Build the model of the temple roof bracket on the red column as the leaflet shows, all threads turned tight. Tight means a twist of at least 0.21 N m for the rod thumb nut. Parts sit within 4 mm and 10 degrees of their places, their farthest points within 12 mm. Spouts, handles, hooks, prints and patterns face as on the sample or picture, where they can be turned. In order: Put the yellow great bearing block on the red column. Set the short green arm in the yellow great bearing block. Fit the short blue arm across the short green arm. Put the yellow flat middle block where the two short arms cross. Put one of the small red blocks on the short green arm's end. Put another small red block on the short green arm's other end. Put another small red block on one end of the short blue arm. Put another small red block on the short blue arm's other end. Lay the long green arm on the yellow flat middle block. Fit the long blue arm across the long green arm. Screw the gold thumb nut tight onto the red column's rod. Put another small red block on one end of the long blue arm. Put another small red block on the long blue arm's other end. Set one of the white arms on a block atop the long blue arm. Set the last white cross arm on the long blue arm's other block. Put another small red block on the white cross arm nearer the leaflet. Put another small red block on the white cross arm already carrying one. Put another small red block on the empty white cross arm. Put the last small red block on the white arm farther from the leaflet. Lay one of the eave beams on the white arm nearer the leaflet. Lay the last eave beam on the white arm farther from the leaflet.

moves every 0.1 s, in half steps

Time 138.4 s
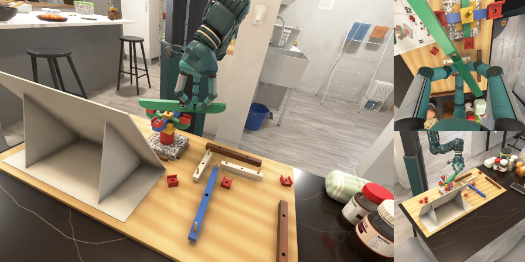C533 R505557373502600504589496545016t500487649i520511652m489507649e520529437

R438484555503556505500
R451492543504546503500
R466504530504532503500
R480512517504518503500
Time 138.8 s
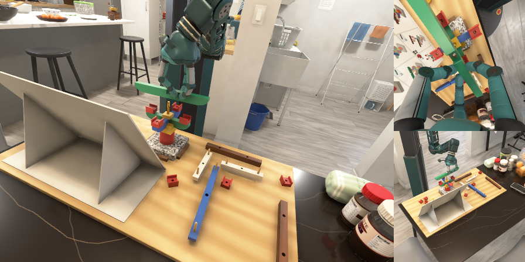C533 R495555382503600505599497513016t500487649i520511652m489507649e519529438

R493510507
R498504502
hold
hold
hold
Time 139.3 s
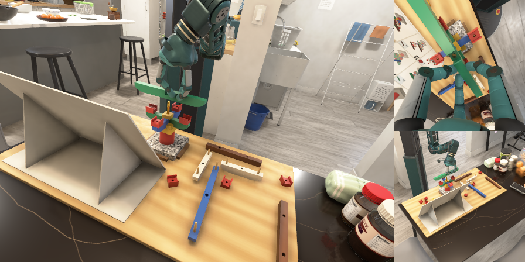C533 R494556383502600506599498510016t500487649i520511652m489507649e519529439

R500506500502500502500
R500514500503500505500
R500518500
R500516500
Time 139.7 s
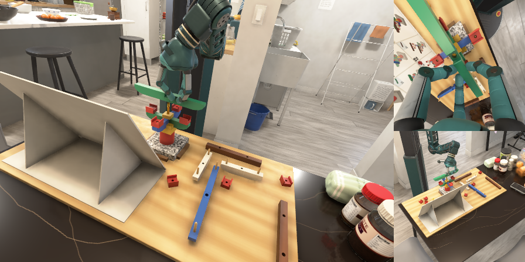C533 R494559383500600508599500510016t500487649i520511652m489507649e520529440

R500514500
R500510500
hold
hold
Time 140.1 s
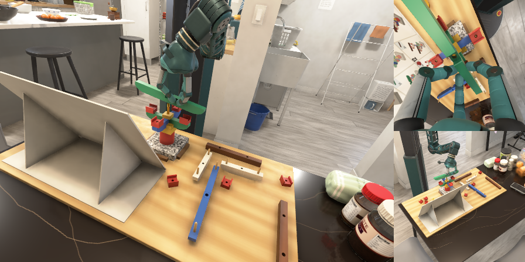C533 R494560383500600508599500510015t500488648i520512652m489506649e520529440

hold
R498508502
R496512501498500500500
R496518501498498498500
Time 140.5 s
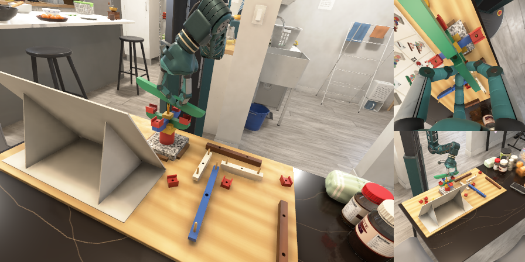C533 R494562383500600507599500510014t500489648i520512652m490506648e520529441

R495524503
R495526503498500498500
R493524503498500498500
R495520503
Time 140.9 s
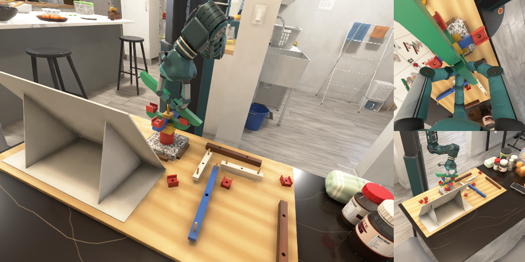C533 R494566383501600506599498511012t500491647i521512652m491505647e520529443

R495516503t500501499i480489490m507496496
R495520503502500502500
R497522504503500505500
R498518502t500501500i479488489m507496496
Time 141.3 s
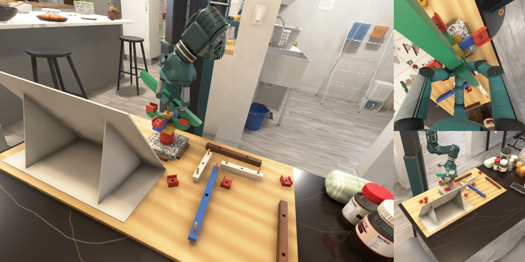C533 R493568383500600507599500511012t500491646i521512652m492505647e520529443

Rt500502499i478487488m508495495
Rt500503499i477487488
hold
hold
R500504502
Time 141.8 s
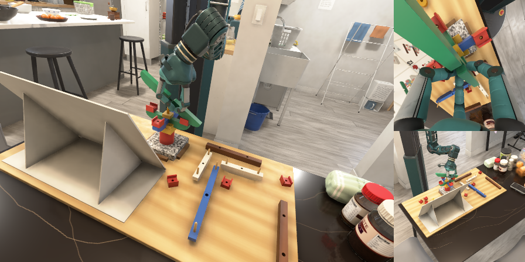C533 R493568383499600507599500511012t500491646i521512652m492505647e520529443

R500500502
R500496502
R500494502
hold
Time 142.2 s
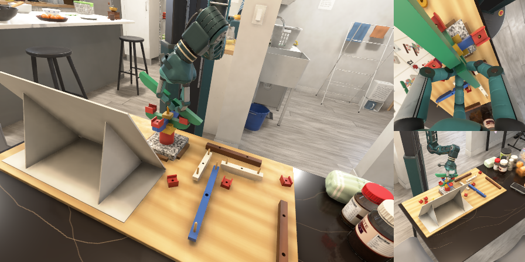C533 R494567383499600507599500511012t500491647i521512652m492505647e520529443

R498498500
R498498500
Rt500502499i478487489m507496496
hold
Ri479488489
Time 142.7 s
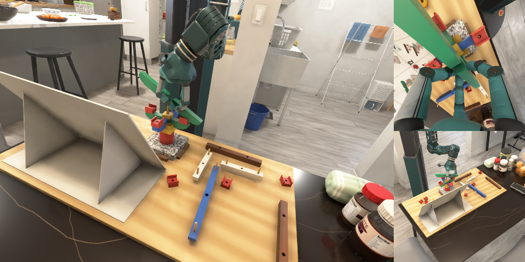C533 R493567383499600507599500511012t500491647i521512653m492505647e520529443

R500500500499500496500
R496506501492500476500t500501499m506496496
R493514503483502452500
R491518502477502438500t500501500i480488490m506497497
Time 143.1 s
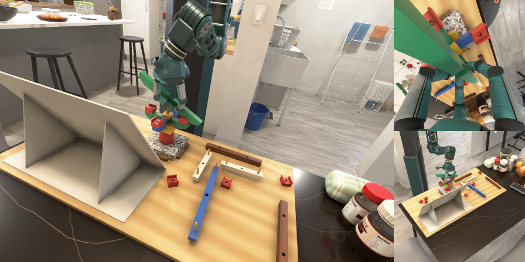C533 R493568383521598500597479511012t500491646i521512652m492505647e521529443

R494520501477502440500t500501500m506496497
R498518500487500465500t500502499i478487488m507496496
R502516500496498489500
R504514501t500502499i478488489
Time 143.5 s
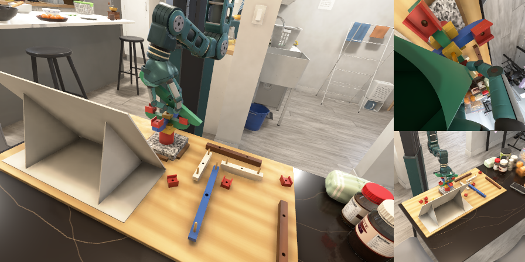C533 R493570383541591492591460514012t500491646i521512652m492505647e521529442

R502512500
hold
R498508498502502500500
R499508496
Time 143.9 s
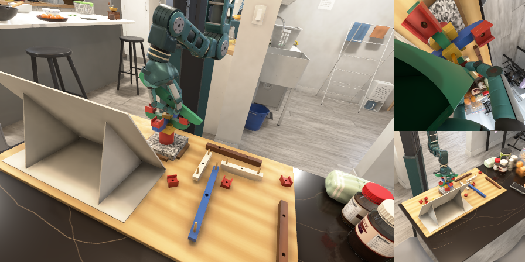C533 R493570383541591492591460513010t500492646i520511652m492505647e521529442

R499506494500504502500
R501506496i481489490m507496497
R503506496t500500501m506497497
R504506499502498500500
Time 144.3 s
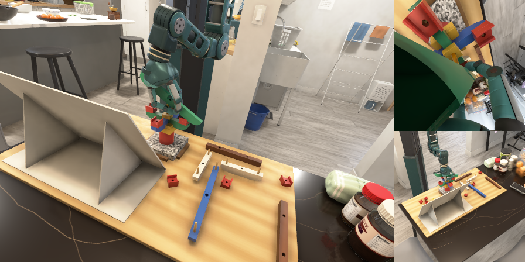C533 R493570383540591491591461511010t500492647i520511652m492505646e521529442

R504508499502496500500
R504508501500496500500t500499500i482490491m505497498
R502506500500496500500i484490492m504498499
R502508500t500498500m503498499
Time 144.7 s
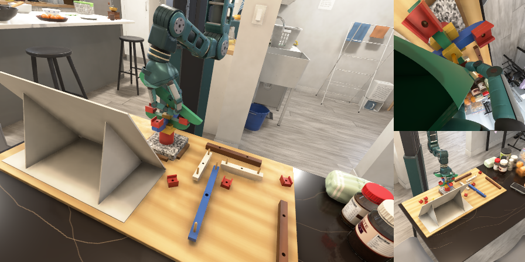C533 R493571383541591492591460514011t500491647i520511652m492505646e521529442

R500508498500502500500
Rt500500499i483490491m505497498
R502506498t500502499i481489490m507496497
Rt500502500i494497498m504498499
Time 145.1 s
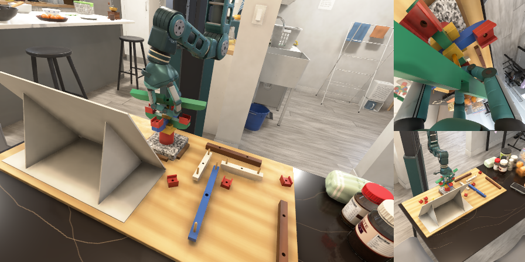C533 R493572383541591492591460513000t500490647i507504646m494504646e521529443

Rt500503500i495497498
Rt500491505i509505506m490506506
Rt500491505
Ri509505505
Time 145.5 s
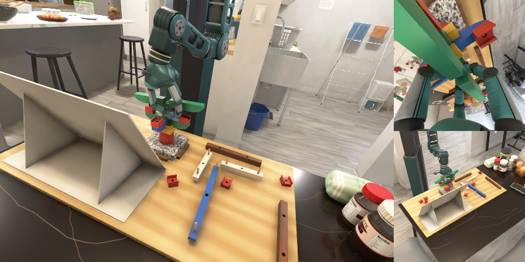C533 R493572383541591492591460513016t500483652i514508651m486508651e521529443

Ri504502502
hold
R500502500m500500501
hold
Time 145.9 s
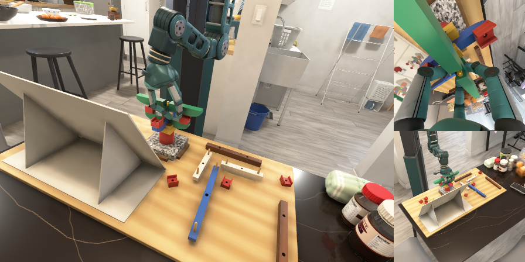C533 R493572383541591492591460513021t500482652i516509653m484509653e521529443

hold
hold
Rt500494500i505503500m495503500
Rt500489500i511506499m491505499
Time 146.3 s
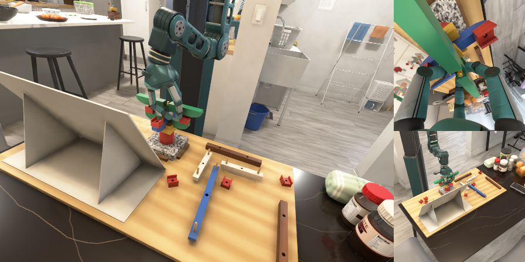C533 R493572383541591492591460513026t500478652i519511653m482510653e521529443

Rt500490500m491505500
Ri506503500
hold
Ri500500501
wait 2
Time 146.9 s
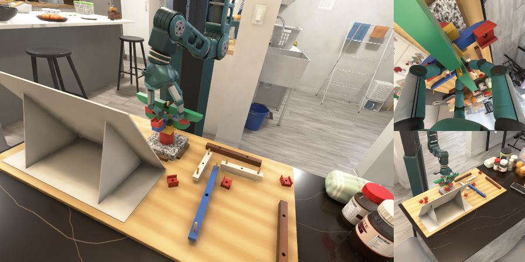C533 R493572383541591492591460513043t500470652i526515653m475515653e521529443

R500474500
R498446502502500502500
R484424507503502515500
R470422517507504528500
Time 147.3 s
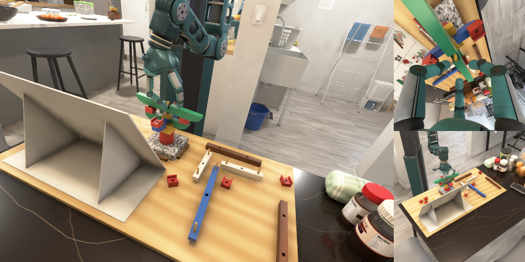C533 R491561384534594493594467511043t500470652i526515653m475515653e520529441

R454448526510506541500
R447482530513508547500
R453500530512508543500
R466502520508504532500
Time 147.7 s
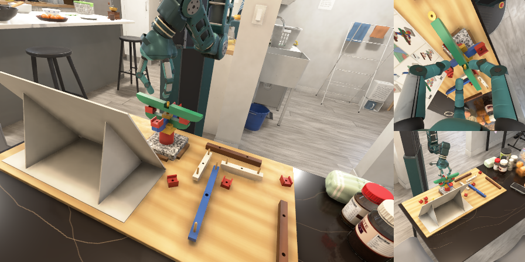C533 R480557390505600499600495504043t500470652i526515653m475515653e521529443

R482502511505502517500
hold
R500502500500500502500
hold
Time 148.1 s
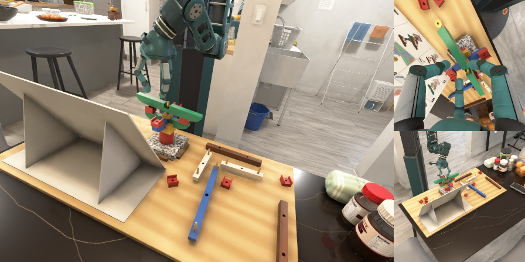C533 R479557390500600500600500504043t500470652i526515653m475515653e522529444

R500500500
R500502500
R500516500
R500534500
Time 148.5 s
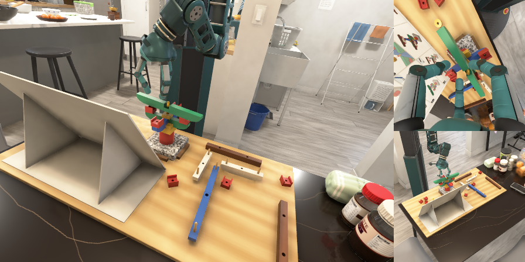C533 R479559390500600500600500504043t500470652i526515653m475515653e522529445

R500538500
R500534500
R500526500
R502522500
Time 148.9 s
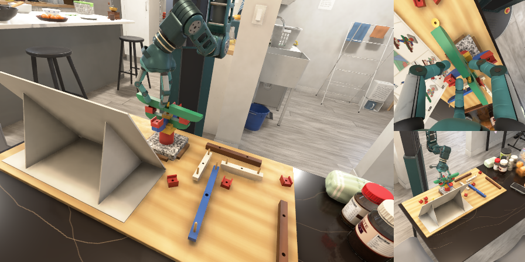C533 R479566390500600500600500504043t500470652i526515653m475515653e523529448

R502514502
R502510502
hold
hold
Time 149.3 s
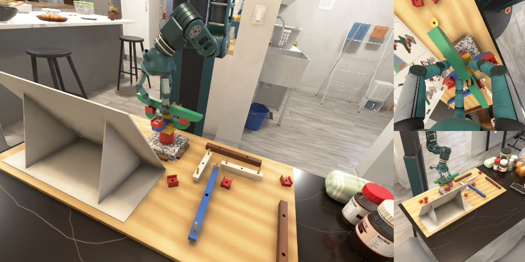C533 R479567391500600500600500504043t500470652i526515653m475515653e524529449

hold
Rt500506500i494497500m506497500
Rt500511500i490494500m510494500
Rt500504499i494496498m506496498
Rt500501500i498499499m502499499
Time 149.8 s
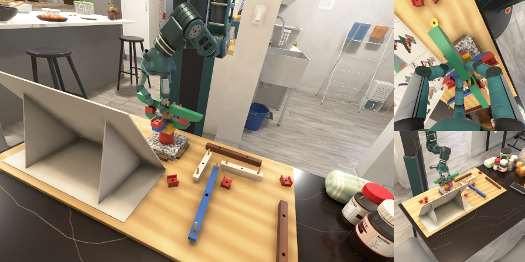C533 R479567391500600500600500504027t500478652i519511652m482511652e524529449

Rt500502500i498499499m501499499
Rt500508497i490494496m510495496
Rt500514494i482490491m517490491
Rt500516492i478487487m521488488
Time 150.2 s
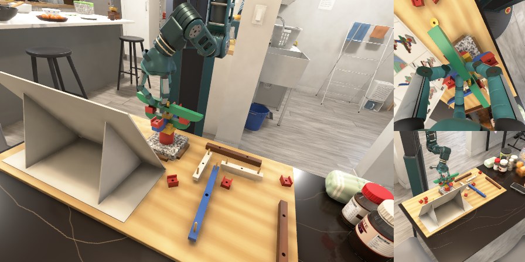C533 R479567391500600500600500504019t500484650i519511652m486508650e524529449

hold
Rt500509495
Rt500507497i478487488m515492491
Rt500505498m514492492
Rm514493492
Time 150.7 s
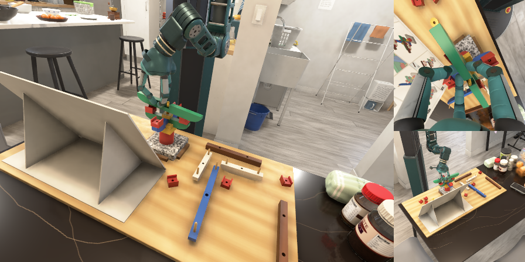C533 R479567391500600500600500504016t500488649i520511652m488507650e524529449

R500498500503500496500t500504498i479488489m513494493
R498496498508500491500i480489490m512494493
R497496495510498490500t500503499m511495494
R497498495507490495500t500502499i481490491m511496494
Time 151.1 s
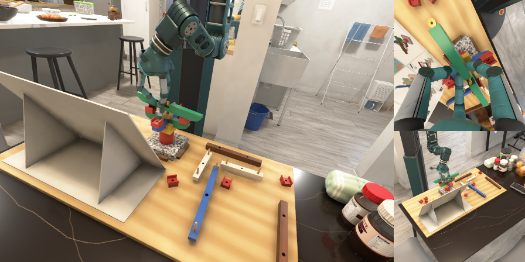C533 R479567390505600505600495505016t500487649i520511653m488507650e522529445

R499498496502486498500i482490491m510496495
R501498496500484500500t500502499i482490491m509497495
R500498498498488500500t500501499i483491491m509498495
Ri483491492m509498496
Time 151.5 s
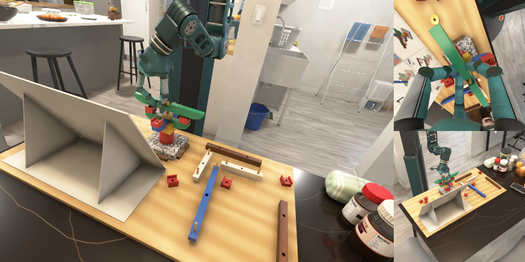C533 R478567389504600505599495514016t500487649i520511653m488507650e522529445

Rt500501500i483491492m509498496
Ri482490491m509498495
R500500500t500502499m510498495
Ri482490491m510499495
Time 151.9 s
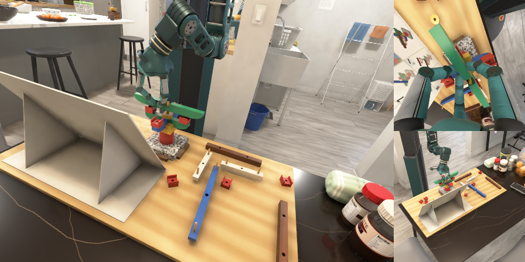C533 R478567389504600505599495514016t500487649i520511653m488507650e522529445

Ri483491492m509499496
Rt501501500m509499496
R500502498502500500500i482491491m510499496
Rt501501500m510499496
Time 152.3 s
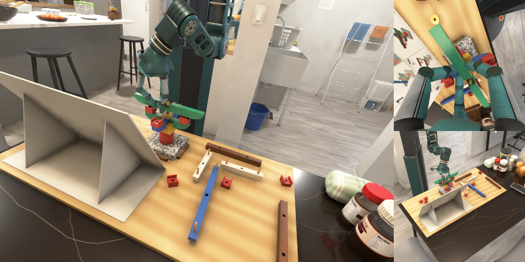C533 R478567389504600506599495514016t500487649i520511653m488507650e522529445

R500502498502500502500t501501499m509500496
R500504500500500500500t501500500i483491492m509500496
R500510500499500496500t501500500i484491492m508501496
R500512500t501500500i483491492m508501496
